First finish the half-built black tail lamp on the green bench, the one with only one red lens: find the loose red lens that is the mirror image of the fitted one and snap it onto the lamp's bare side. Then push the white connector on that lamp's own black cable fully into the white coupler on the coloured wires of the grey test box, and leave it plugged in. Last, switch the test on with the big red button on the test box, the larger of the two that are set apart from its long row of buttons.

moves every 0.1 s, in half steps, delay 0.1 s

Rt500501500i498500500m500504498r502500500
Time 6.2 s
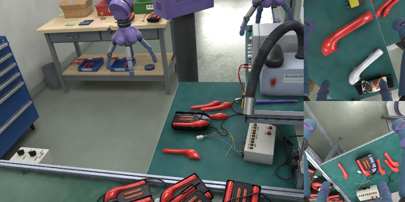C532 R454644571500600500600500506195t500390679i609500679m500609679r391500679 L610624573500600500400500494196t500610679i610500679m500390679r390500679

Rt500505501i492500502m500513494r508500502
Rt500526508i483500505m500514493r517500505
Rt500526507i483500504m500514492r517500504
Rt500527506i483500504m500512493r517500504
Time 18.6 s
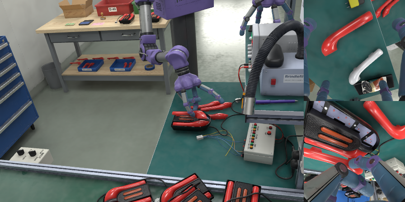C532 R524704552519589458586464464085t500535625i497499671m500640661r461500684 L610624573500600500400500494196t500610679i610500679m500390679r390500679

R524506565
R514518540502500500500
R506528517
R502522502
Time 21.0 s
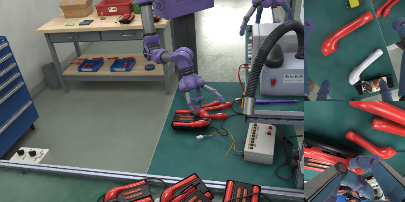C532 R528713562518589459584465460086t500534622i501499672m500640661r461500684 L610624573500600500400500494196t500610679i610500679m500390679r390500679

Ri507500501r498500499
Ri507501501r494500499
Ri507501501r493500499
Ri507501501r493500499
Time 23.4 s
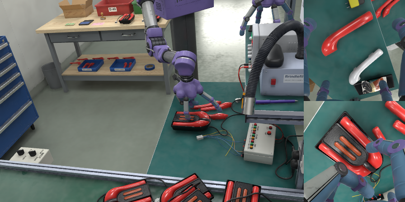C532 R517706549501600503596500472086t500534622i547500679m500640661r455500679 L610624573500600500400500494196t500610679i610500679m500390679r390500679

hold
hold
hold
hold
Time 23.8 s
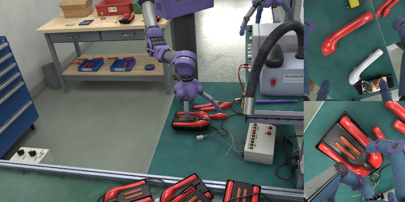C532 R517706549501600503596500472086t500534622i547500679m500640661r460500679 L610624573500600500400500494196t500610679i610500679m500390679r390500679

hold
hold
hold
hold
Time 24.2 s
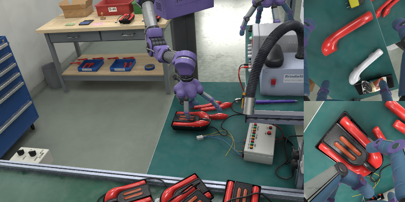C532 R517706549501600503596500472086t500534622i547500679m500640661r460500679 L610624573500600500400500494196t500610679i610500679m500390679r390500679

R500516498
R500530498
R500530500
R498522500
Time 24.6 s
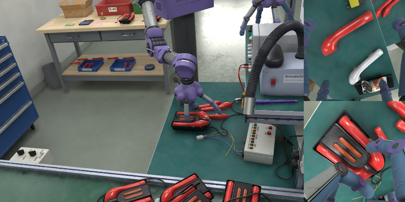C532 R517710548501600503596500472086t500534622i547500679m500640661r460500679 L610624573500600500400500494196t500610679i610500679m500390679r390500679

R498520502
R498524504
R495530506r496501502
R495534506i500501503r493502504
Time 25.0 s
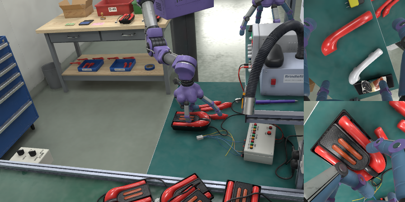C532 R517712548502600503596499472086t500534622i547500677m500640661r464500677 L610623573500600500400500494196t500610679i610500679m500390679r390500679

R495534506i497501503r491502504
Ri495501502r488502504
Rr484502504
R496534504i495500502
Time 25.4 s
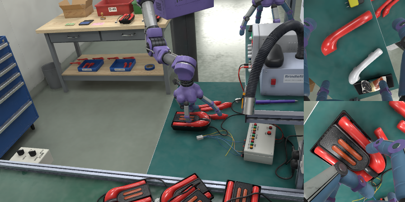C532 R517712549502600504596499473086t500534622i546500677m500640661r464500677 L610623574500600500400500494196t500610679i610500679m500390679r390500679

R496530504i495500502r484502504
R498514500
R498494496i497499502
R500476496i500499502
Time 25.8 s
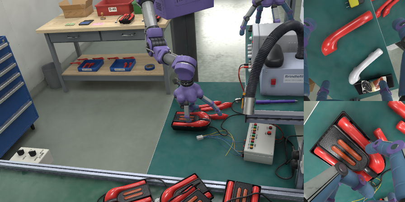C532 R517711549502600504596499472086t500534622i544500680m500640661r459501678 L610624573500600500400500494196t500610679i610500679m500390679r390500679

R500466498i503499501
R500474500i504500500r502499500
R500488498i503500499r509498499
Rr510498498
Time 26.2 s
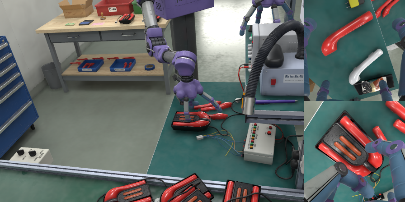C532 R517706548501600503596500472086t500534622i546499680m500640661r453501681 L610624573500600500400500494196t500610679i610500679m500390679r390500679

Rr507499498
R504500500
R523496494498500502500
R546492487494500501500r501500500
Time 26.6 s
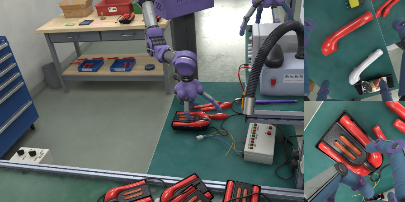C532 R518706548501600502596500472086t500534622i547499679m500640661r459500679 L610624573500600500400500494196t500610679i610500679m500390679r390500679

R570494481
R585500478
R587506477
R576512480498500502500
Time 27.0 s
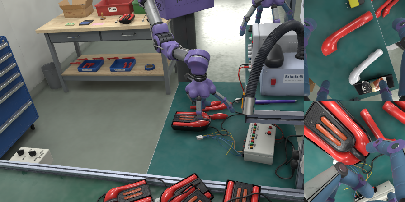C532 R535706543500600501596500472086t500534622i547499679m500640661r460500679 L610624573500600500400500494196t500610679i610500679m500390679r390500679

R552522487
R529534495
R508546499
R496548500
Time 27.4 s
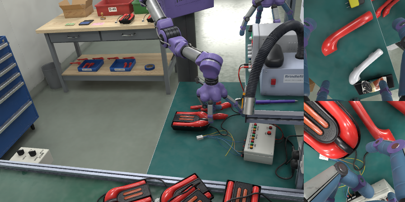C532 R542712541499600501596501472086t500534622i547499679m500640661r460500679 L610624573500600500400500494196t500610679i610500679m500390679r390500679

R481536504
R469516507
R461504510
R459502512i500501500
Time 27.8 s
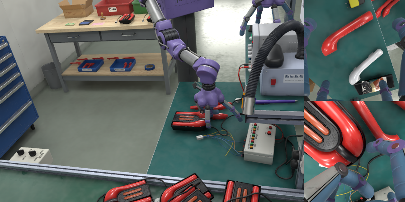C532 R537717542500600500596500472086t500534622i547500679m500640661r460501679 L610624573500600500400500494196t500610679i610500679m500390679r390500679

R457502512r501498500
R455502510i500500499r501497499
R457502510i500498499r502496499
R461500510i500497498
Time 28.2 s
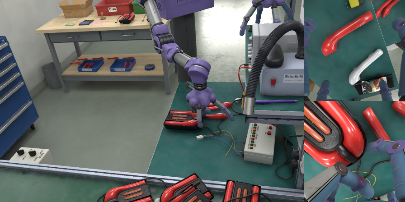C532 R528717545500600499596500472086t500534622i548501679m500640661r460500679 L610624573500600500400500494196t500610679i610500679m500390679r390500679

R477496506i499497499r502497499
R498488502i499497500r502499500
R512470497
R517452496
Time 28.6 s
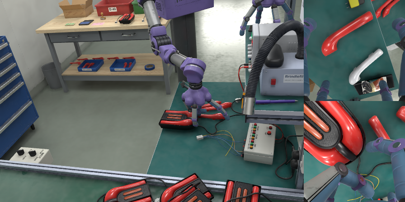C532 R526714545500600500596500472086t500534622i547497678m500640661r462497679 L610624573500600500400500494196t500610679i610500679m500390679r390500679

R515450495i500503501r499503501
R510456497
R506474499r499502500
hold
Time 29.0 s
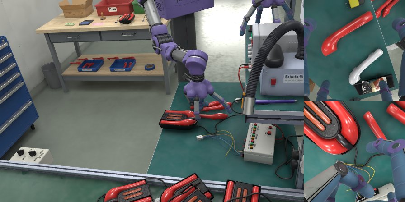C532 R528705544500600499596500472086t500534622i548500679m500640661r461500679 L610624573500600500400500494196t500610679i610500679m500390679r390500679

R500502500
Rr499500500
Ri492500501m500499501r508500501
Ri493500502m500488509
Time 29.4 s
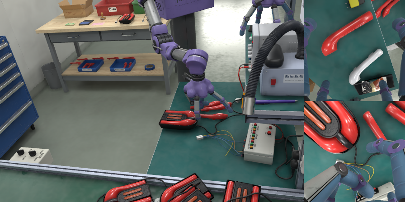C532 R528705544500600500596500472086t500534622i546500679m500640661r462500679 L610624573500600500400500494196t500610679i610500679m500390679r390500679

Ri493500501m500487509r508500500
Ri490500499m500486509
Ri489500498m500487508r502500499
Rm500488507
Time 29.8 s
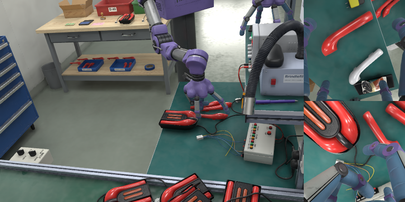C532 R528705544500600500596500472070t500534622i534500680m500624672r469500679 L610624573500600500400500494196t500610679i610500679m500390679r390500679

Rm500488506
Rm500490505
hold
hold
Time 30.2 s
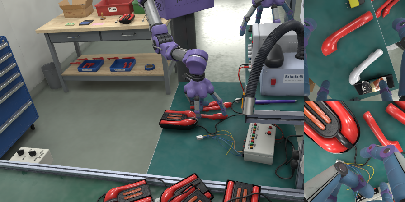C532 R528705544500600500596500472057t500534622i530500679m500611679r470500679 L610624573500600500400500494196t500610679i610500679m500390679r390500679

Rm500499500
hold
hold
R498508482499502490500
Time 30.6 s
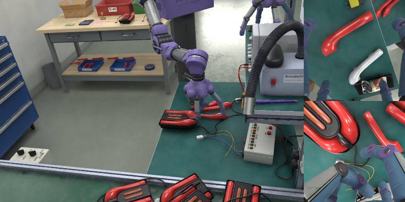C532 R528705544500600500596500472056t500534622i530500679m500610679r470500679 L610624573500600500400500494196t500610679i610500679m500390679r390500679

R492516459496504481500
R485524434493506473500
R484528422489506467500
R483528426489506467500
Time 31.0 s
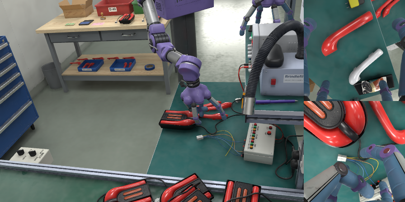C532 R526710532517598496593482469056t500534622i530500679m500610679r470500679 L610624573500600500400500494196t500610679i610500679m500390679r390500679

R486524436489506471500
R492522457490506479500
R494522477493504489500
R497524492494502495500
